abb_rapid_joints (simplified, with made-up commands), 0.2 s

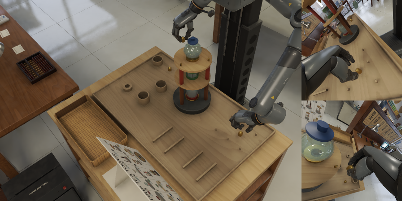R joints 104 26 -88 127 75 -101 147, 388 88 323, 0 0 -100, 90 -44 0, 10, tips 16 34 123, 25 62 125, 6 59 124, -13 42 57. L joints 41 89 -82 78 153 -54 -114, 392 498 69, 0 0 -100, -26 97 0, 33, tips 17 -22 124, 26 -72 125, 6 -71 125, -13 -40 67. Torso joints 774. Base. Camera 1092 943 1173, -33 -57 -75, -81 58 -9
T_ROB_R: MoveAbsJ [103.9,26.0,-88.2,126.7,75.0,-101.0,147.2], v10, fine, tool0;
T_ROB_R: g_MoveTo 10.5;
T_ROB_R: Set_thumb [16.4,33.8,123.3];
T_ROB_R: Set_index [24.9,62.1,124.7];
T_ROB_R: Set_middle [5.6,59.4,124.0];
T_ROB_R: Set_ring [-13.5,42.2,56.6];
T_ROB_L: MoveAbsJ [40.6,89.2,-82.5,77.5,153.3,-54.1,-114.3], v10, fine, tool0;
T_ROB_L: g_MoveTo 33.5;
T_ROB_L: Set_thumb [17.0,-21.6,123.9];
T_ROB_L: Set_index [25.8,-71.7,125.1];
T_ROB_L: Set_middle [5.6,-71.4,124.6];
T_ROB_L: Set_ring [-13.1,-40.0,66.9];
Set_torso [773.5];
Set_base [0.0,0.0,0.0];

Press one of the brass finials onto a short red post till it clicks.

T_ROB_R: MoveAbsJ [110.8,20.7,-87.5,118.8,82.5,-99.0,148.1], v200, fine, tool0;
T_ROB_R: g_MoveTo 0.0;
T_ROB_R: Set_thumb [18.5,48.3,118.4];
T_ROB_R: Set_index [23.9,53.3,121.8];
T_ROB_R: Set_middle [5.6,53.4,121.2];
T_ROB_R: Set_ring [-13.3,41.4,57.0];
T_ROB_L: MoveAbsJ [40.8,89.4,-82.5,78.0,153.2,-54.0,-114.0], v10, fine, tool0;
T_ROB_L: g_MoveTo 33.1;
T_ROB_L: Set_thumb [17.1,-21.6,123.9];
T_ROB_L: Set_index [25.9,-71.2,124.5];
T_ROB_L: Set_middle [5.6,-71.2,124.2];
T_ROB_L: Set_ring [-13.1,-40.0,66.2];
Set_torso [772.6];
Set_base [0.1,0.0,0.0];
